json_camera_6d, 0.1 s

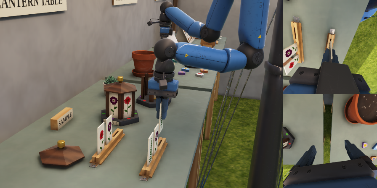R 121 -264 1901, -8 93 35, 5 -35 94, 94. L 69 71 1137, -4 95 30, 96 11 -25, 7. Base. Camera 538, 4 -95 -30
{"right": {"position": [0.121, -0.264, 1.901], "rotation": [-0.995, -0.095, 0.016, 0.048, -0.348, 0.936], "gripper": 0.094}, "left": {"position": [0.069, 0.071, 1.137], "rotation": [0.268, -0.282, 0.921, 0.963, 0.114, -0.245], "gripper": 0.007}, "base": [0.000, 0.000, 0.000]}

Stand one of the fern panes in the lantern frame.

{"right": {"position": [0.121, -0.264, 1.901], "rotation": [-0.995, -0.095, 0.016, 0.048, -0.348, 0.936], "gripper": 0.094}, "left": {"position": [0.070, 0.038, 1.163], "rotation": [0.303, -0.279, 0.911, 0.952, 0.130, -0.276], "gripper": 0.000}, "base": [0.000, 0.000, 0.000]}
